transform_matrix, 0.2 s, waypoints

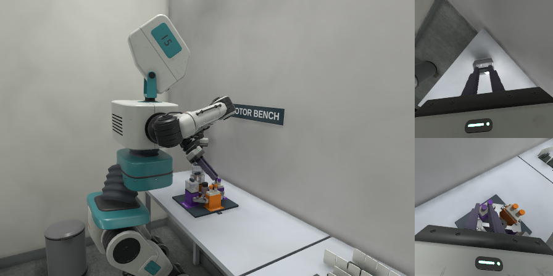R 383 -34 812, 49 -49 -72, -70 -71 0, 25. L 500 342 763, 1 0 -100, 80 -60 1, 28. Base. Camera -306 -1068 1232, 52 84 -18, 85 -52 3
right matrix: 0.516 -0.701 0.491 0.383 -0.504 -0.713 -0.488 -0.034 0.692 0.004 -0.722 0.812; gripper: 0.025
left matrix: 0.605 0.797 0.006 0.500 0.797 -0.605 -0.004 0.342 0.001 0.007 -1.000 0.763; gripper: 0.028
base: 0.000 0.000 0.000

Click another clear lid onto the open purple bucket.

right matrix: 0.493 -0.729 0.475 0.383 -0.554 -0.684 -0.474 -0.045 0.671 -0.030 -0.741 0.835
left matrix: 0.643 0.766 -0.003 0.495 0.766 -0.643 -0.002 0.321 -0.004 0.000 -1.000 0.780; gripper: 0.018
